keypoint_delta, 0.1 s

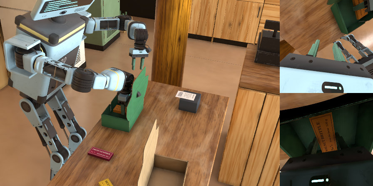R -47 1091 1559, 0 100 0, -32 0 -95, 55. L 18 947 1806, -7 98 -19, -89 -15 -43, 44. Base. Camera 1148, 2 53 85, 100 -4 0

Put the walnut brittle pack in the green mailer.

R500527501498500496501500504 L500500500
